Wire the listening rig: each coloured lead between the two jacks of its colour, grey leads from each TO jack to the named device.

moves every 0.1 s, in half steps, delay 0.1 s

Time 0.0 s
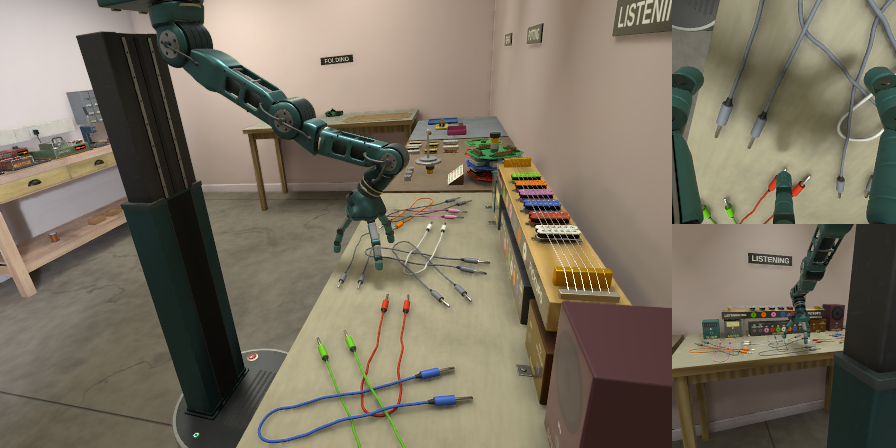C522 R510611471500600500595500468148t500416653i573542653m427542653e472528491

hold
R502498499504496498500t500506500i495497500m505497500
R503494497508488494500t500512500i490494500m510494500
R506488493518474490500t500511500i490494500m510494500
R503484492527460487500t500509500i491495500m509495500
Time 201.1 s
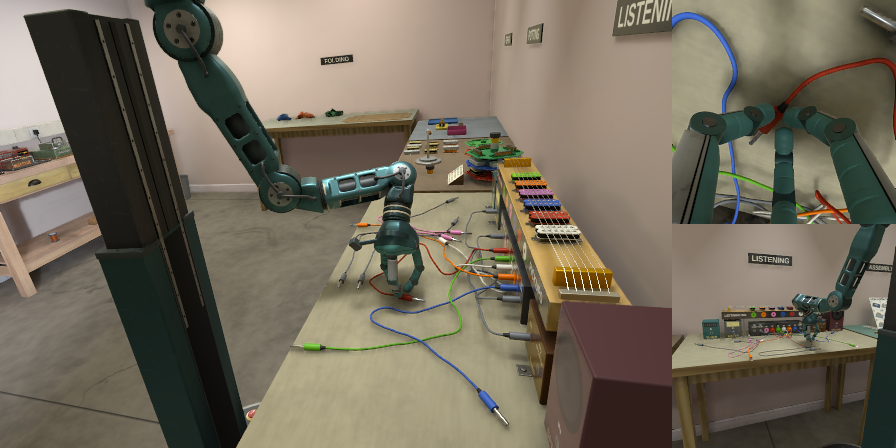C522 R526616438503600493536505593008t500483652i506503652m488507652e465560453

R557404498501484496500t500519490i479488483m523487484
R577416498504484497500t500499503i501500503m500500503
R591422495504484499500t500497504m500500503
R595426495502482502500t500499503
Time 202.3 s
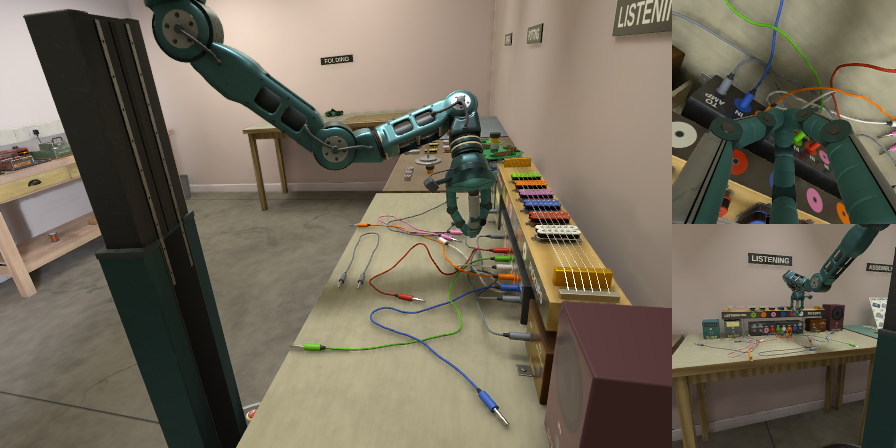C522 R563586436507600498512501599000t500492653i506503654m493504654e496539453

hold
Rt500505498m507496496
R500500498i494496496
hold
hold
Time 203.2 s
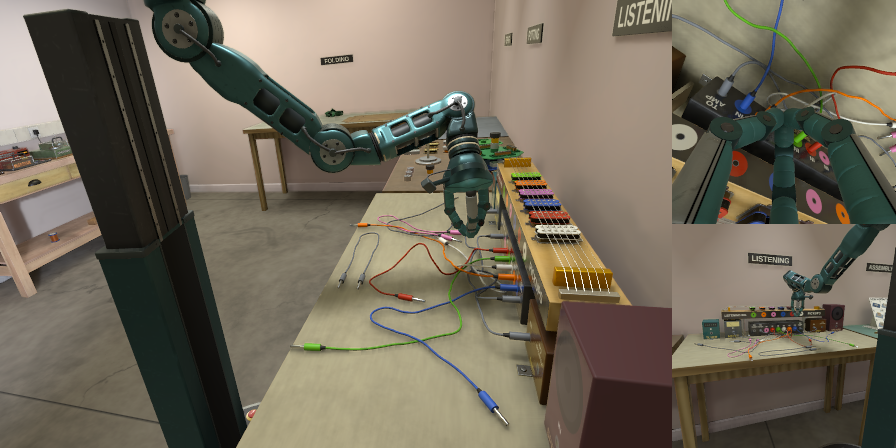C522 R559587436508600497513501599000t500491652i506504653m493504653e492543453

R417530501497508496500t500487500i513508500m487507499
R405534501497510494500t500488500i513507500m487507500
R403534502497510494500t500493500
R405536503499510494500i504502500m496502500
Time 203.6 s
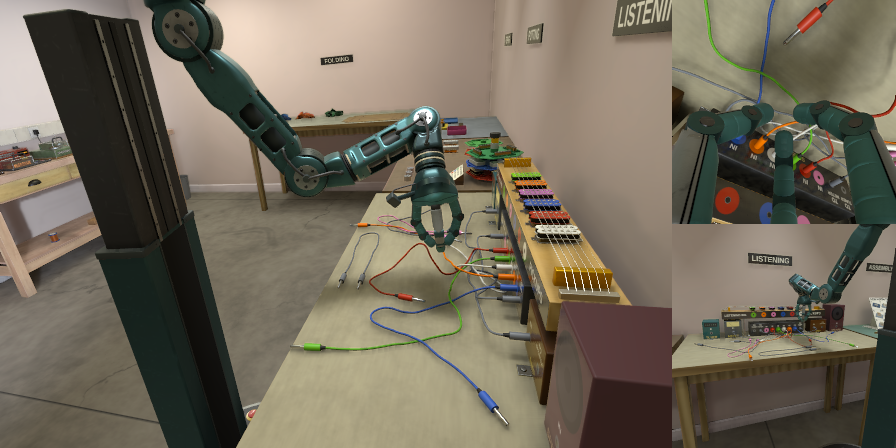C522 R541594436512599495520503598027t500478652i519511652m481511652e475555453

R409534503499510496500
R429526501498508498500
R451518499498506498500
R476510500i499500500m501500500
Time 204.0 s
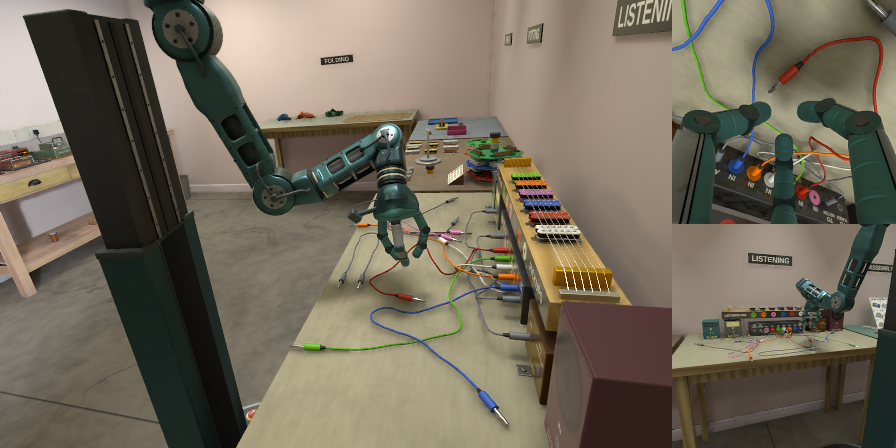C522 R526599436515599493525503597029t500477652i520511652m480512652e459562453

hold
hold
hold
R502524502501504506500
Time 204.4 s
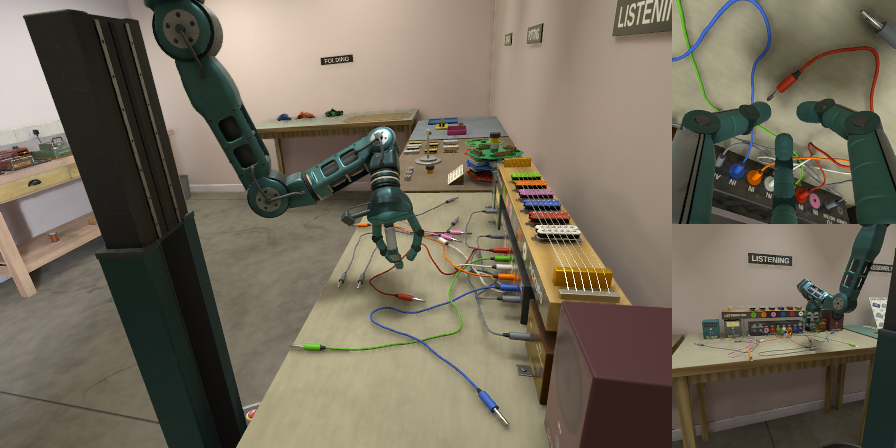C522 R525600436515599493526503597029t500477652i519511652m480511652e458562453

R503552504502508510500
R503584506501514514500
R505600507501516516500
R503586508500512512500
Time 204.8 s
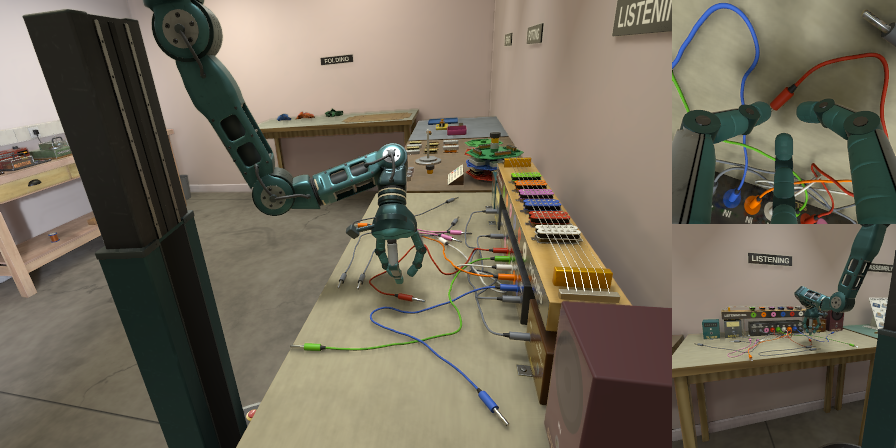C522 R526615437505600493533505594028t500477652i519511652m481511652e463560453

R503556504501506506500
R498528502
hold
hold
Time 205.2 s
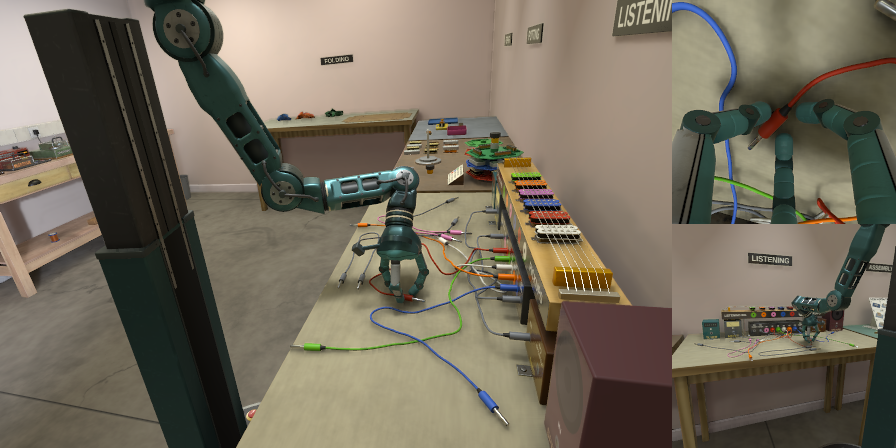C522 R526622438502600493536506593027t500477652i518510651m481511652e466559453

Ri502501501
Rt500502500i500500501m502499500
R500504498t500504500i498499501m504498500
hold
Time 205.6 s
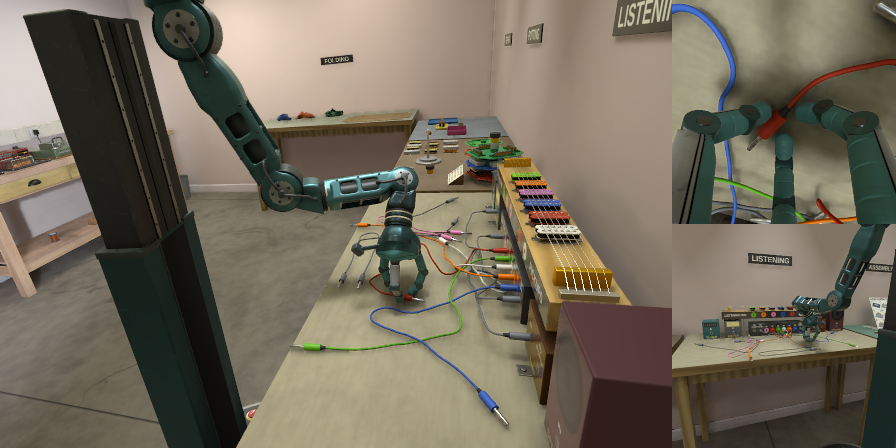C522 R526622438502600493536505593025t500479652i518510651m482510652e466559453

R500506498t500504500i498499501m504498500
Rt500504500i498499501m504498500
R502508498t500504500i498499501m504498500
Rt500499500i497499501m504498500
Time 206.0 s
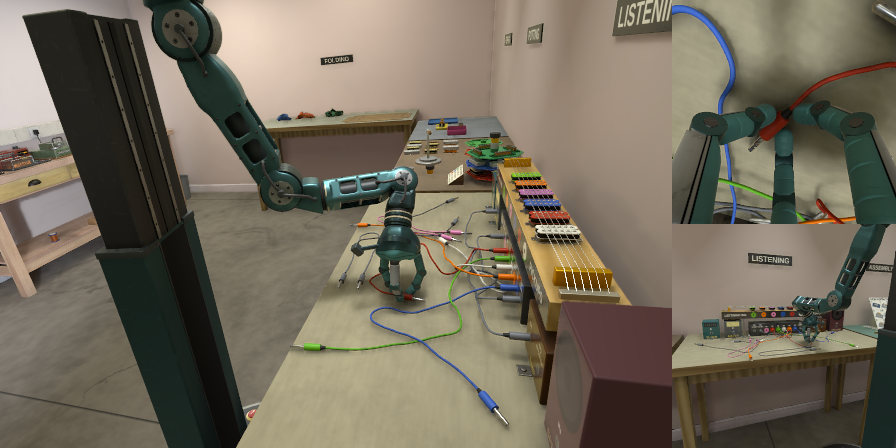C522 R526622438502600494536505593018t500483652i516509652m486508652e466559453

Rt500501500i501500501m501500500
Rt500508496i492495496m510494495
Rt500516493i484491491m518490489
Rt500520489i478488486m523487484
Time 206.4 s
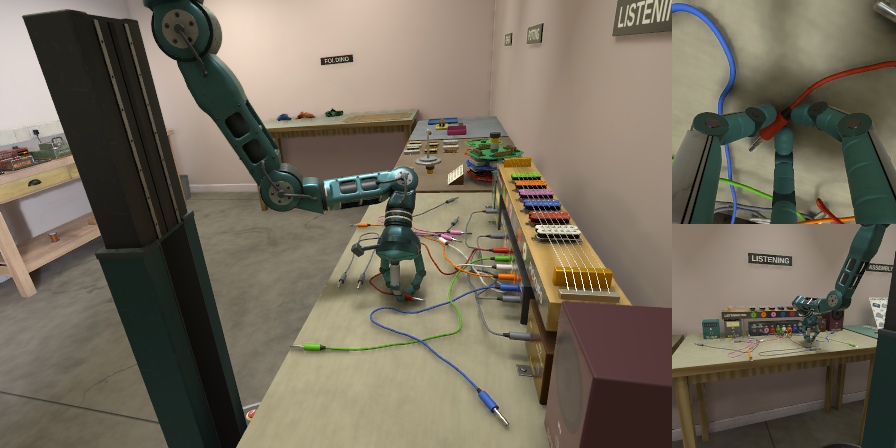C522 R526623438502600493536505593012t500483652i511507650m489507651e466559453

hold
R500502498i484491489
R500484500i484491489m519489487
R502458500
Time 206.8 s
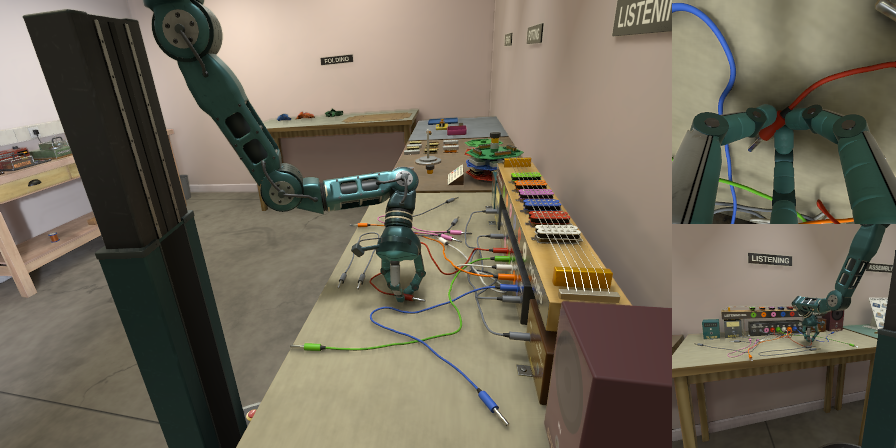C522 R526622438502600493536506593008t500483652i509505649m491505650e466559453

R516426499502494498500
R534406498502488498500
R558406497502486498500
R579416498502486500500
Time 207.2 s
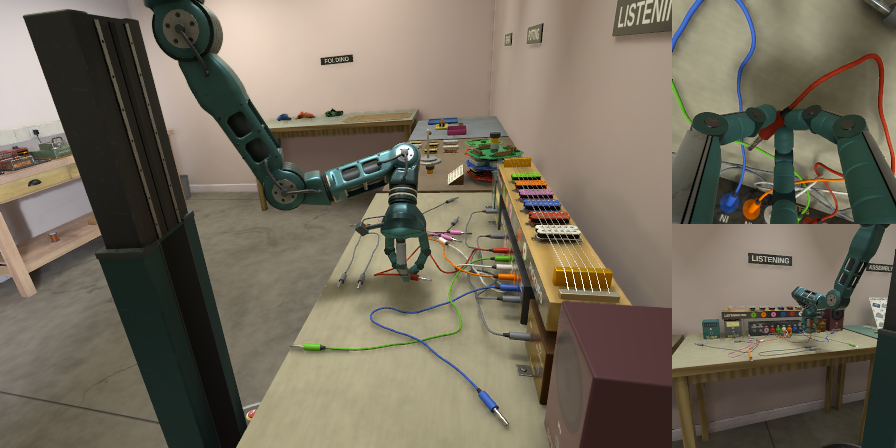C522 R532605437504600494530504595008t500483652i508505649m491505650e470557453

R589424498502484500500
R591426497504482497500t500518491i488493492m515491490
R591430495504480497500t500515493i491495495m512493493
R588438494503482495500
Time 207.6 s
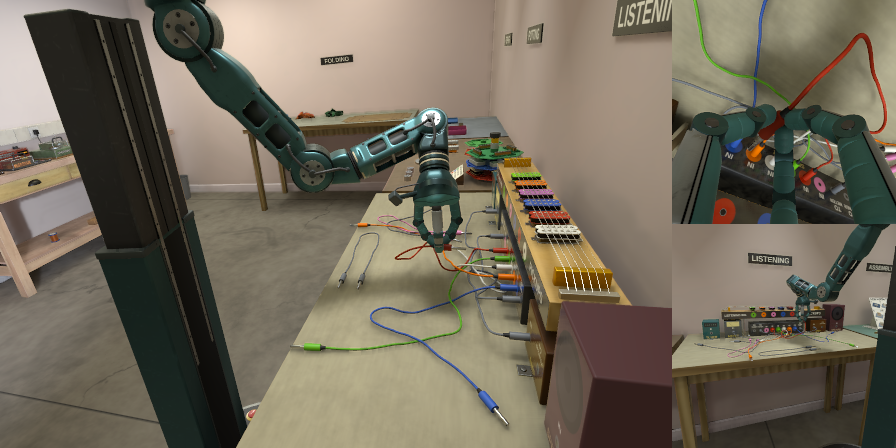C522 R551590437505600497518502598008t500483652i509505649m491505650e487547453

R574466492501488496500
R555496492500494498500
R529508495t500516492i490494493m513493492
R512504498t500518491i488493492m515491490
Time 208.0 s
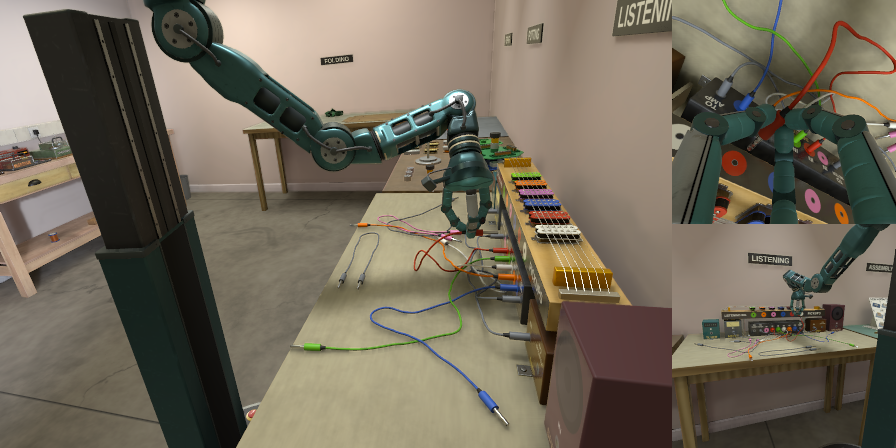C522 R563586435506600498512501599009t500483652i509505649m491505650e496539452

Rt500519491i487492491m516491489
hold
R498500500t500516492i490494494m513492492
Rt500515493i492495495m512493493
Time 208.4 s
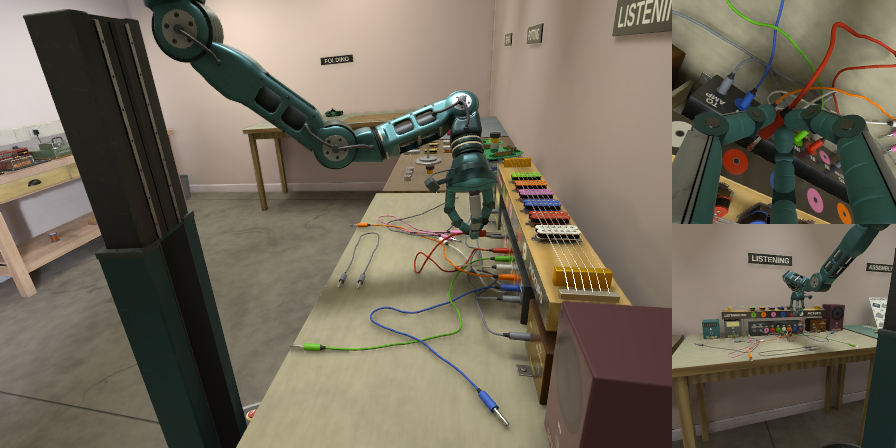C522 R563586435507600498512501599008t500483653i508505649m491505650e496539452

hold
R508500497
R521502492502498502500
R533502490502496502500
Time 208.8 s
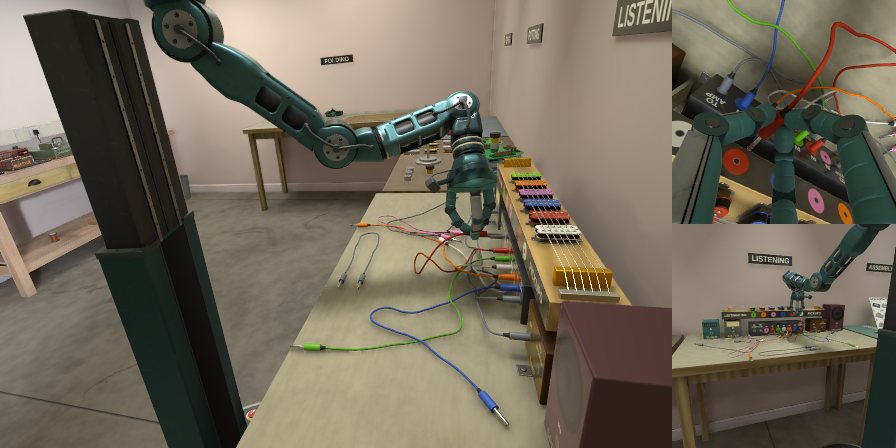C522 R565586435506600498511501599008t500482653i508505649m492505650e498537452

R539502489500496502500
R537502491
R529500493500500498500t500517492i491494494m513492492
R521500494499500494500t500516492i492495495m511493492
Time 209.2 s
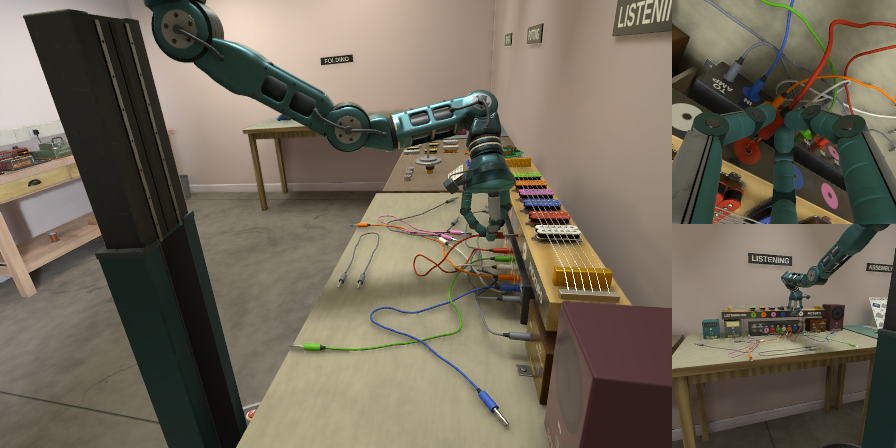C522 R572587433506600499510501600008t500483653i508505649m492505650e504529451

R517498495498500490500
R513498495496500491500
R508498497
Rt500518491i490494494m514492491
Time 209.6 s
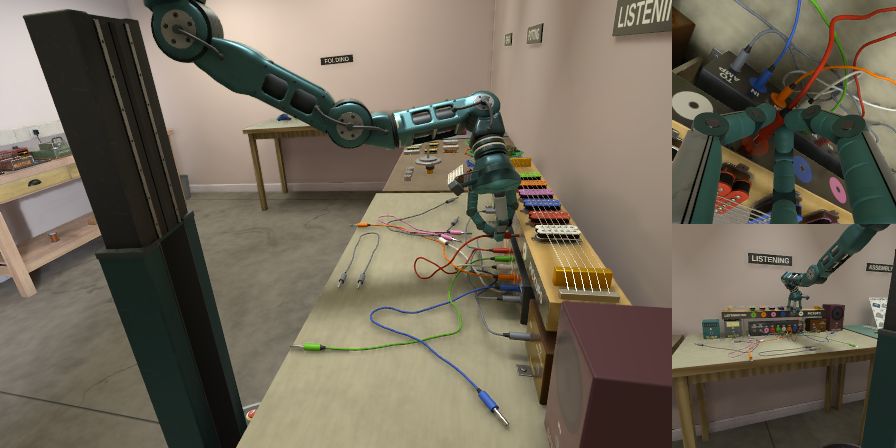C522 R575587432511599497510502600008t500482653i508505649m491505650e504529451

Rt500520490i488493492m516490489
Rt500521488i486492490m518489487
Rt500511495i493496496m509494494
R500500500t500499500i500500501m499500500
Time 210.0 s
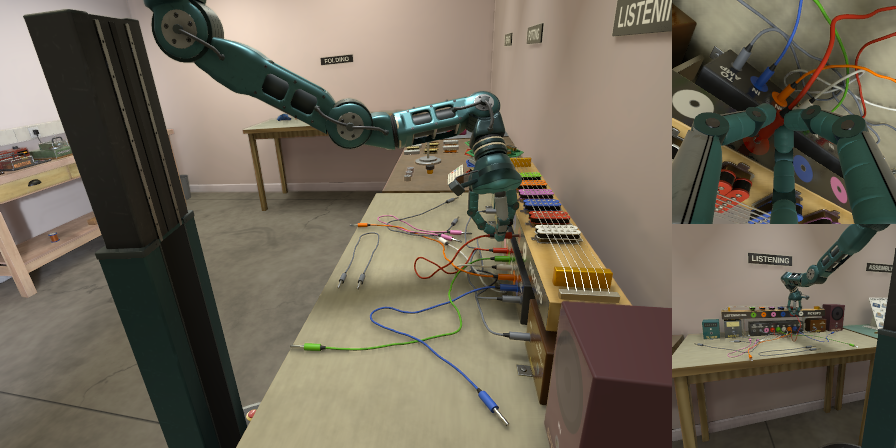C522 R575587432511599497510502600008t500483653i508505648m492505650e504529451

R498500500i501501500
R498502500500500498500t500499500i502501500m498501500
R498502500497500494500t500499500i502501500m498501500
R496502501494500487500i502501500
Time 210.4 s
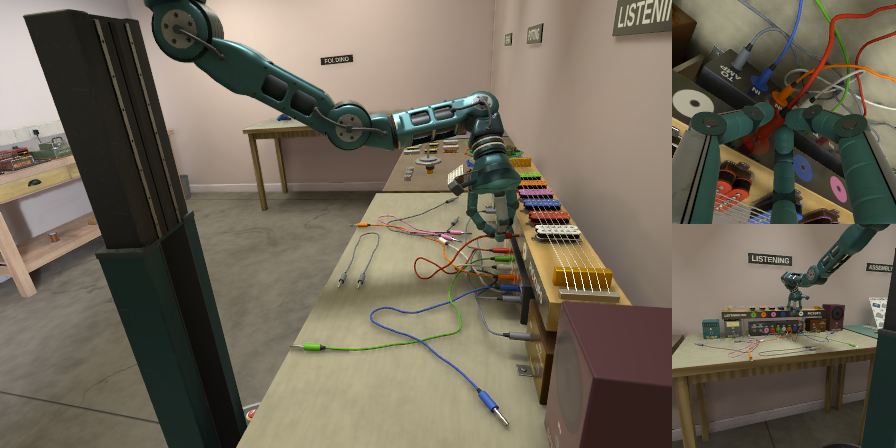C522 R575587432512599497510502599012t500480653i510505649m490506650e504529451

R494502503492500479500t500499499
R492506503489500474500
R492508503486500470500
R492508503486502468500i501501500
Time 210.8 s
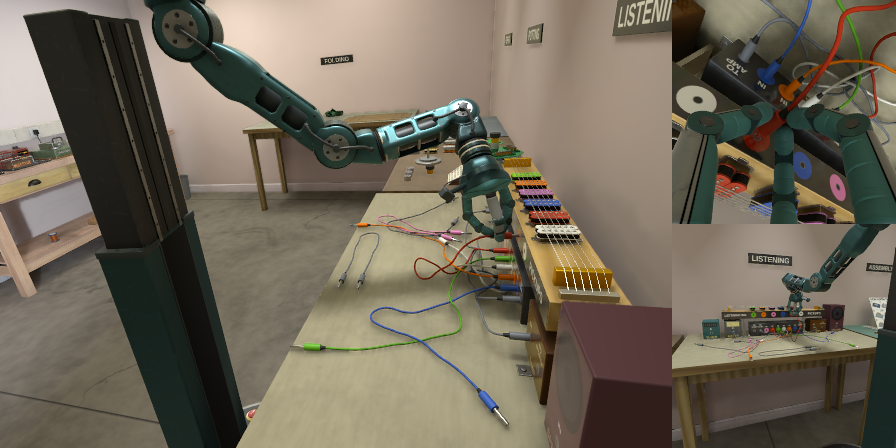C522 R574588432530595489511508599014t500479652i511506649m489506650e493542453

R494506503489502476500
R498504500494500487500
hold
hold
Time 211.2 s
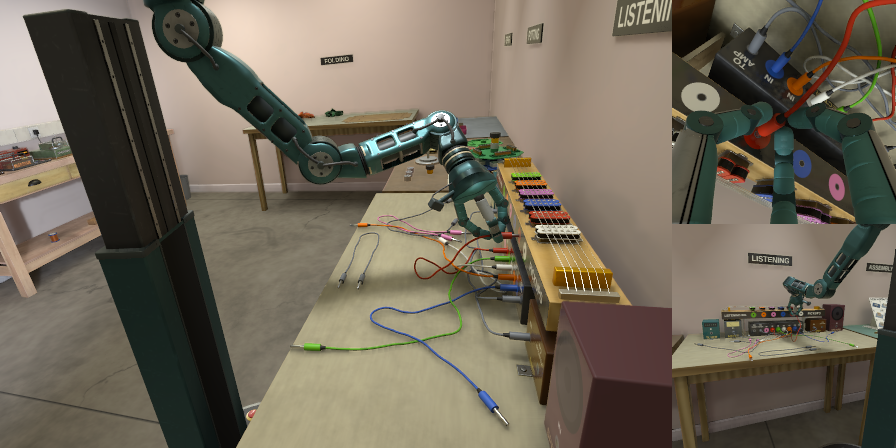C522 R574588433541590484512512598015t500479652i512507649m489507650e487547455

hold
R500498500500498502500t500505500i502501504m500500502
R502498498501498504500
Rt500503500m501499502
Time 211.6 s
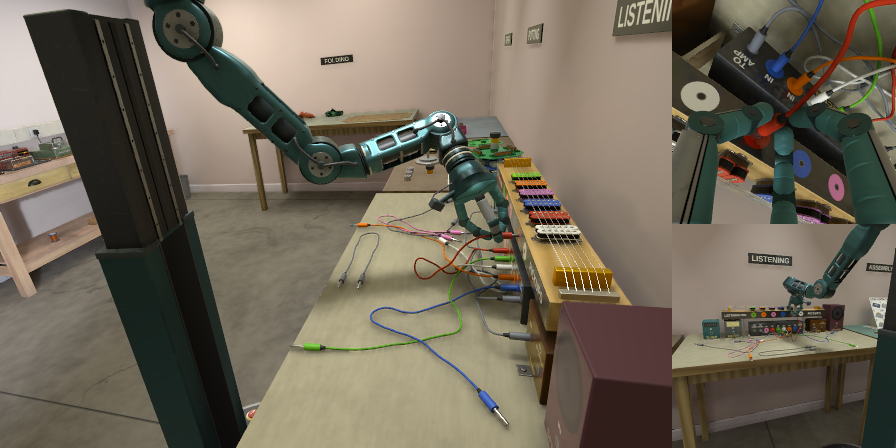C522 R574588433540590484511512599016t500481653i514508652m488507652e488546455

R500500500t500499500i497498501m498501501
Ri496497500
R502502500i495497500
Ri495497500
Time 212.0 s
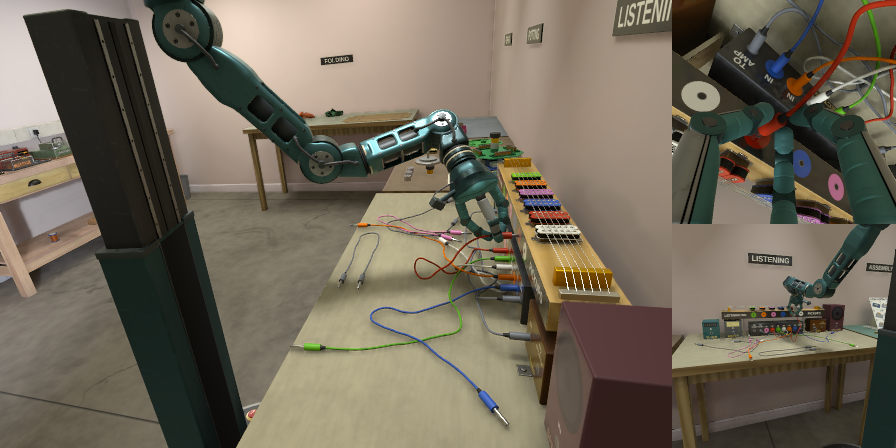C522 R574588433539591484511512599015t500480653i511506653m487508653e488546455

Ri497498500
R502498502503500504500t500510496i490494493m511494494
R506496501503502506500t500516493i484491488m518490489
R514498499t500512494i488493491m513492492
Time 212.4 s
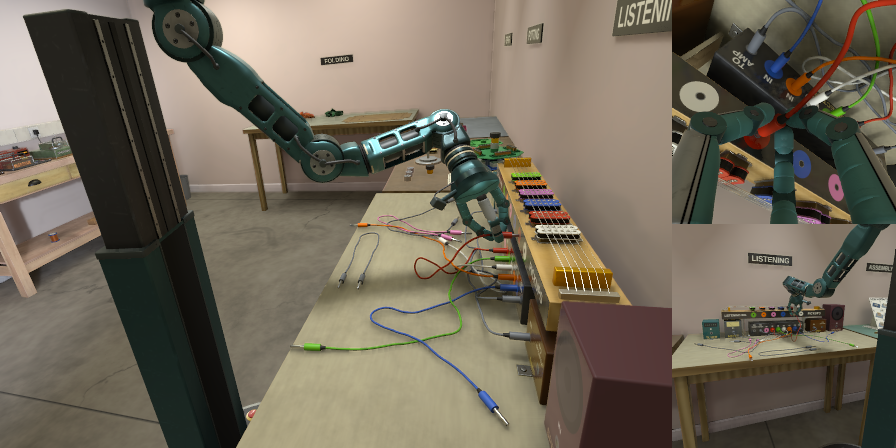C522 R574588433537592485512511599009t500482653i507504652m490506651e490545454

R520500496t500514493i485492490m514492491
R523498494t500516492i483490488m516491490
R525498493t500519491i480488486m519489488
Rt500521489i478487483m521488485
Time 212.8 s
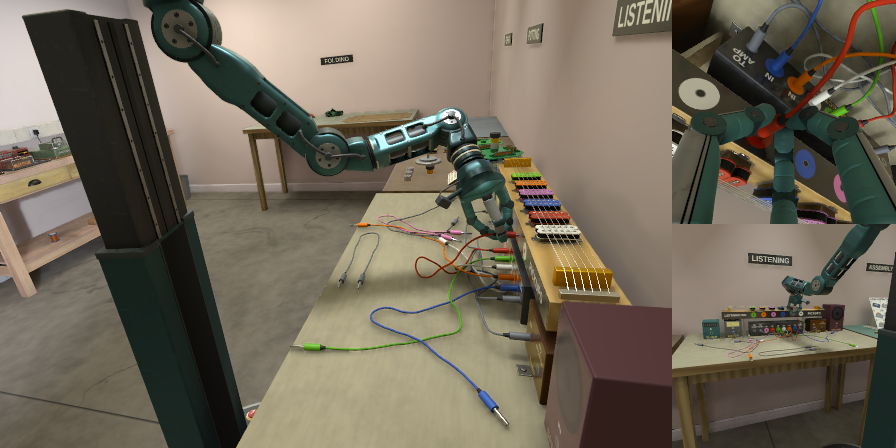C522 R577588432536592485512511599008t500482652i507504651m492505650e493542454

Rt500523488i475486481m523487483
R510496498t500524486i474485479m524486481
Rt500524487
R510496498m524486482
R515498495
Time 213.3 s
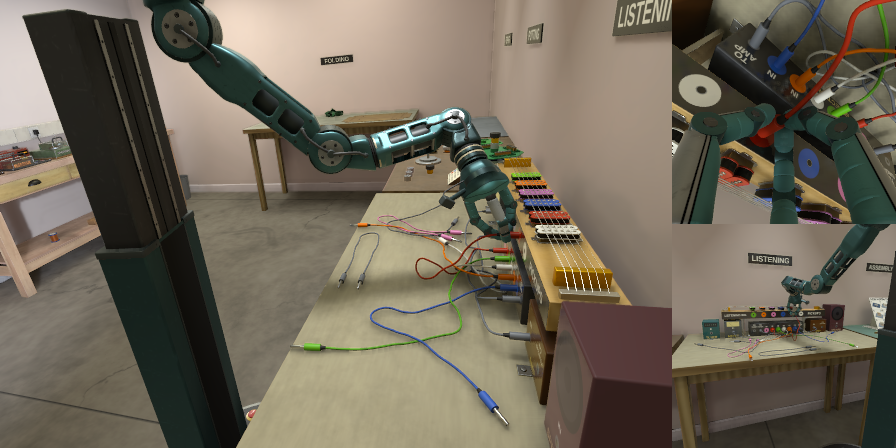C522 R578588432536592485512511599007t500482652i507504651m492505650e494541454

R519498494
R519498494500500498500
hold
hold
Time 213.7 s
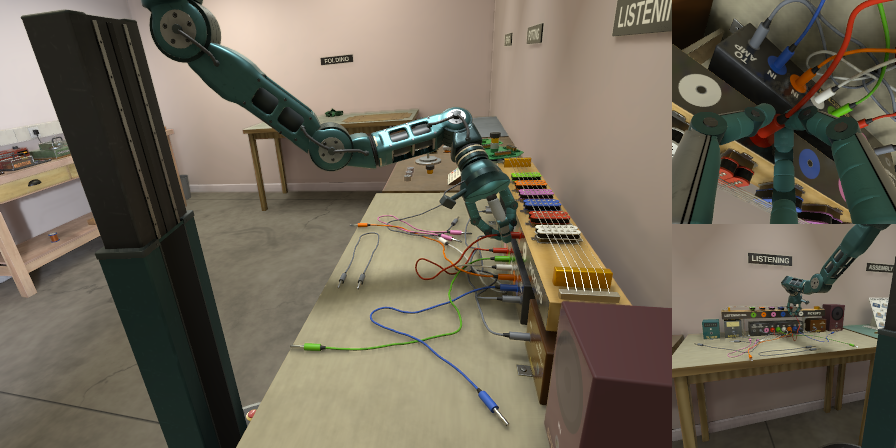C522 R578589432535592485512511599007t500482652i507504651m492504650e495540454

R510498498500500498500i475486480m523487482
R500500500500500500500t500518491i483490487m516491489
R498498500t500506497i499500497m501500498
R496490503t500497500i511507501m490506502
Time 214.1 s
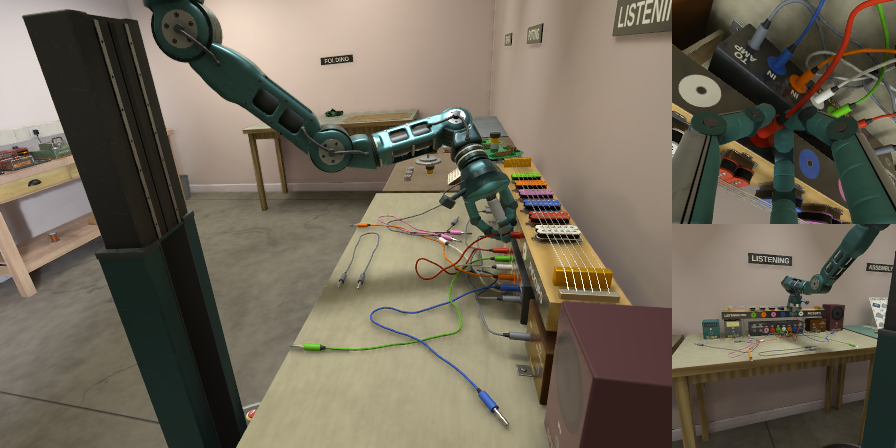C522 R578588432535593485512511599008t500482652i507504651m491505650e494541454

R491466504t500496500i513508501m488507502
R483442505t500496500i514508502m488507503
R471430509t500498500i507504501m495503501
R462434515500498500500i502501501
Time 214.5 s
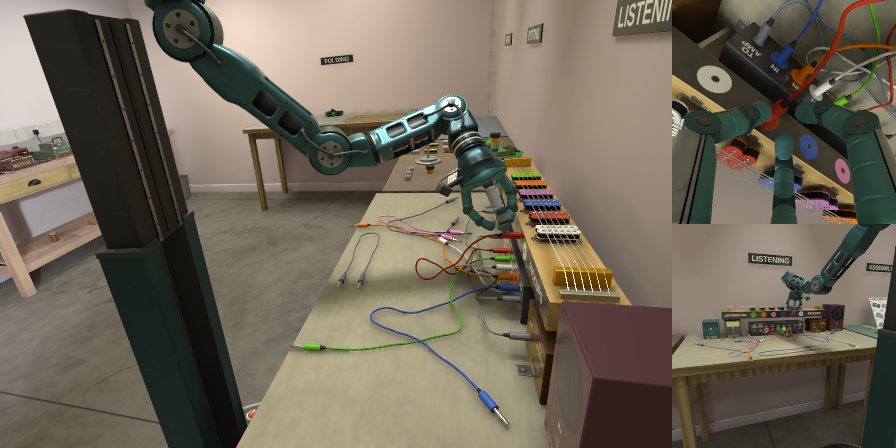C522 R574579433535592485512511599031t500477652i521512652m480512652e492543455

R442466537497486505500i499499500m501499500
R424504563494474509500
R415524589488460512500
R415526603486450515500
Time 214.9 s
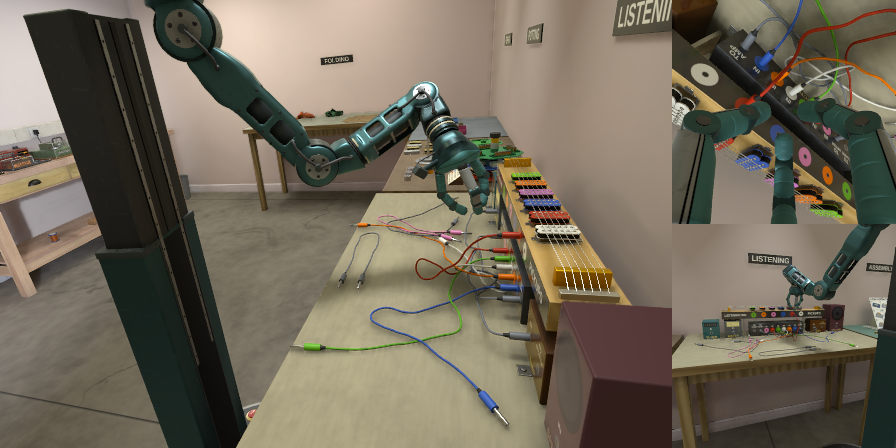C522 R560576445533593487495516599029t500477652i520512652m481511652e481551459

R416524609486446515500
R416524607486444515500
R418522607488444514500
R418522607488444514500
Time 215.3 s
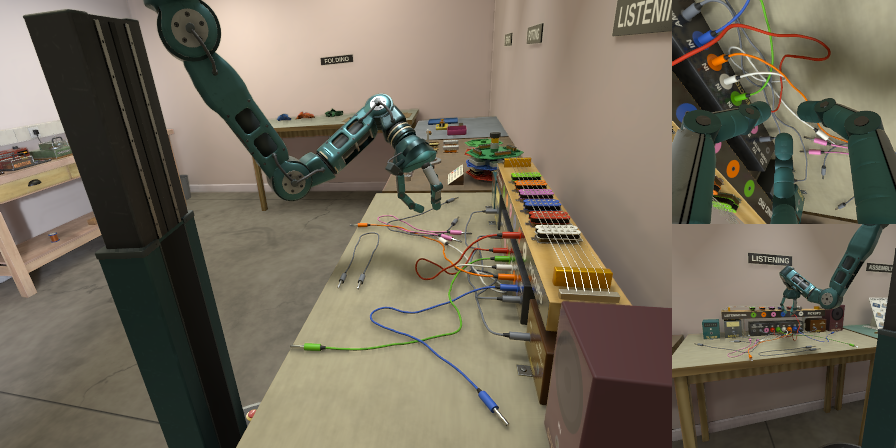C522 R543581467528595489456523587029t500477652i520512652m481511652e464559464

R418522607490444514500
R416522607490442514500
R416520609492442514500
R418520609492442514500
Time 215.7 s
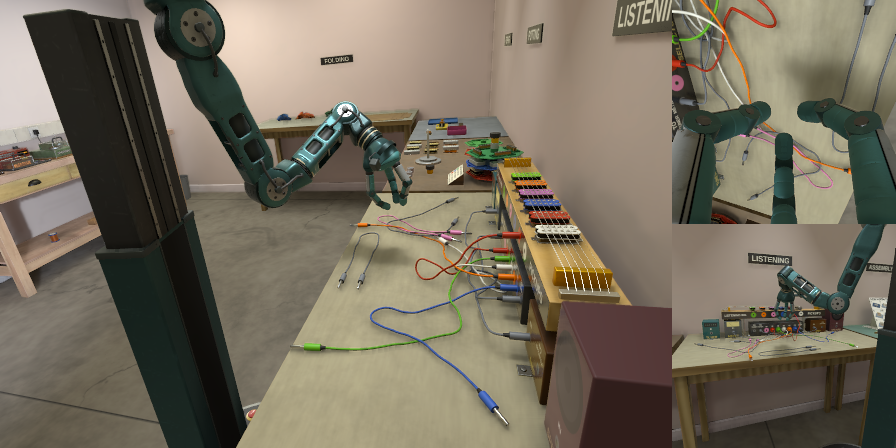C522 R525585489523597492423523560029t500477652i520512652m481511652e453562466

R418520609492442514500
R418522609494442513500
R418522609496442513500
R416522609496442511500
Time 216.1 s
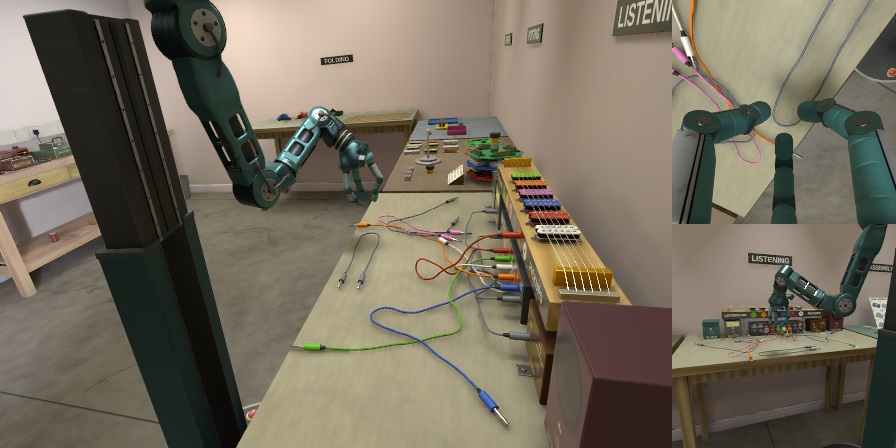C522 R508589512517598495404518522029t500477652i520512652m481511652e447563469

R416520609498442511500
R416520609498442511500
R418520609498442511500
R419520611500442510500
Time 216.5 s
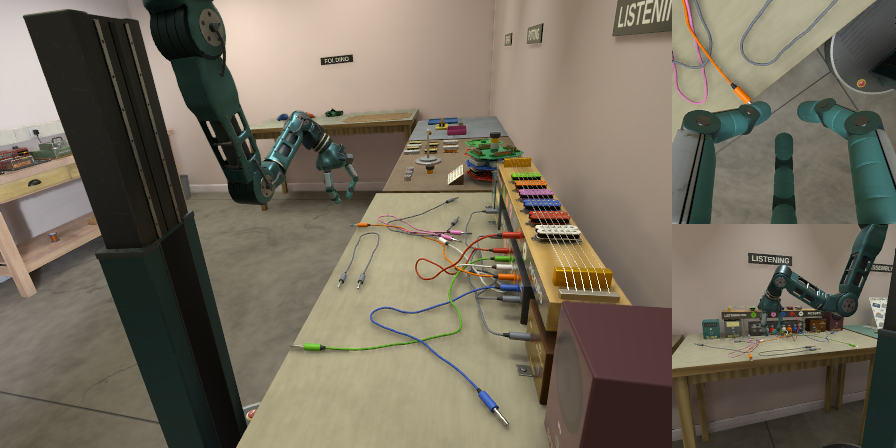C522 R491594534512599498403511481029t500477652i520512652m481511652e443562474

R419522611502442510500
R419522611501442508500
R416520609501442508500
R416520609503440508500
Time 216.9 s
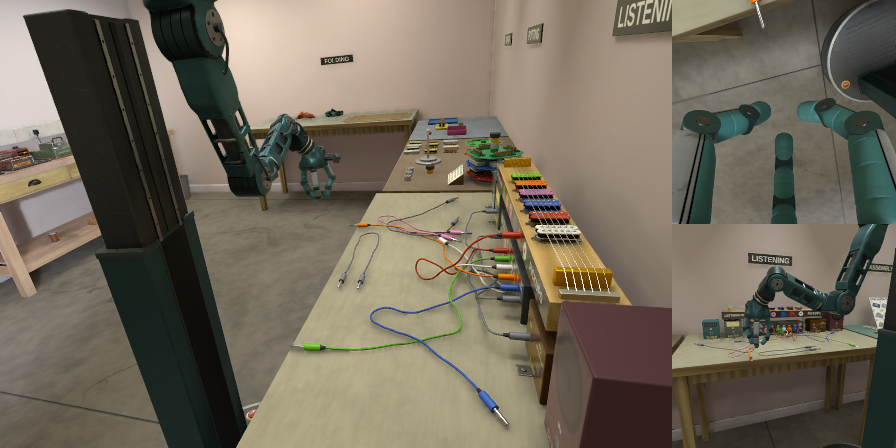C522 R473598556507600501418506443029t500477652i520512652m481511652e441559483

R419520611503440508500
R421520610505442507500
R424518606505446507500
R428516595505450507500
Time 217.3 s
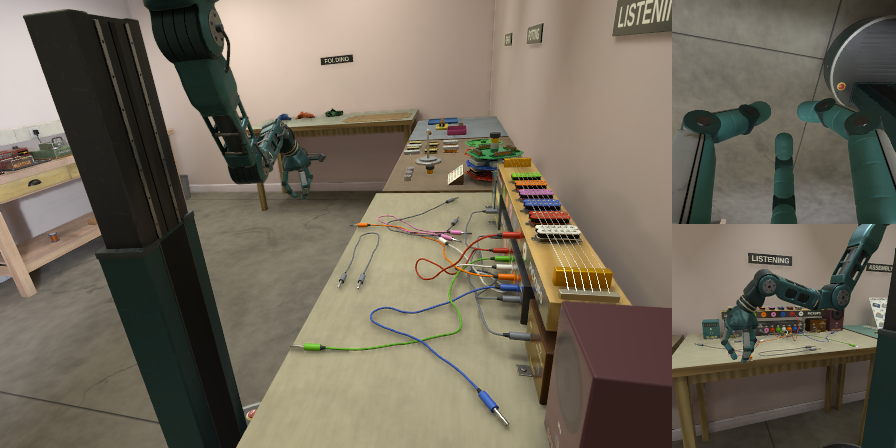C522 R456602578501600504448504415029t500477652i520512652m481511652e439553496

R443512578505458505500
R460508558505470503500
R480504532505484503500
R494500511
